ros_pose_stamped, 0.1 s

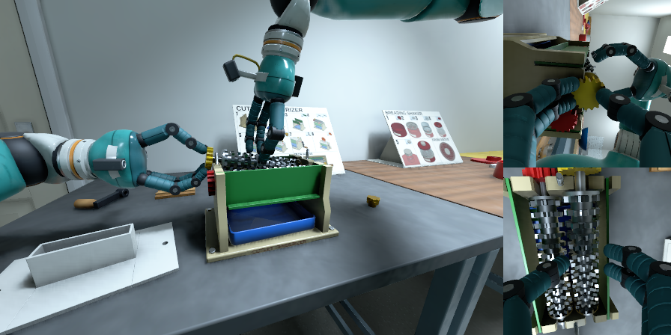R 380 -300 144, 23 4 -97, 85 -50 18, 36, tips 0 -27 145, 12 25 147, -12 26 146. L 436 -210 131, -49 -87 -5, -2 -5 100, 19, tips 0 18 143, 12 -16 146, -12 -19 146. Base. Head -46 14. Camera 173 -67 188, 68 -70 -24, -72 -70 0
right_pose: {position: {x: 0.3802, y: -0.3005, z: 0.1440}, orientation: {x: 0.859, y: 0.498, z: 0.109, w: 0.038}}
right_gripper: {position: 0.0359}
right_thumb: {thumb_x: 0.0000, thumb_y: -0.0274, thumb_z: 0.1453}
right_index: {index_x: 0.0115, index_y: 0.0253, index_z: 0.1466}
right_middle: {middle_x: -0.0115, middle_y: 0.0257, middle_z: 0.1464}
left_pose: {position: {x: 0.4363, y: -0.2098, z: 0.1307}, orientation: {x: 0.701, y: -0.185, z: -0.177, w: 0.665}}
left_gripper: {position: 0.0186}
left_thumb: {thumb_x: 0.0000, thumb_y: 0.0180, thumb_z: 0.1427}
left_index: {index_x: 0.0115, index_y: -0.0161, index_z: 0.1458}
left_middle: {middle_x: -0.0115, middle_y: -0.0192, middle_z: 0.1456}
base: {forward: 0.0000, left: 0.0000, turn_left: 0.000}
head: {pan: -0.798, tilt: 0.244}

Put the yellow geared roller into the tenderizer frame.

right_pose: {position: {x: 0.3759, y: -0.3018, z: 0.1590}, orientation: {x: 0.859, y: 0.499, z: 0.109, w: 0.038}}
right_gripper: {position: 0.0448}
right_thumb: {thumb_x: 0.0000, thumb_y: -0.0313, thumb_z: 0.1452}
right_index: {index_x: 0.0115, index_y: 0.0308, index_z: 0.1466}
right_middle: {middle_x: -0.0115, middle_y: 0.0302, middle_z: 0.1463}
left_pose: {position: {x: 0.4335, y: -0.2126, z: 0.1217}, orientation: {x: 0.699, y: -0.186, z: -0.177, w: 0.667}}
left_gripper: {position: 0.0036}
left_thumb: {thumb_x: 0.0000, thumb_y: -0.0054, thumb_z: 0.1312}
left_index: {index_x: 0.0115, index_y: 0.0037, index_z: 0.1375}
left_middle: {middle_x: -0.0115, middle_y: 0.0009, middle_z: 0.1374}
base: {forward: 0.0001, left: 0.0000, turn_left: 0.000}
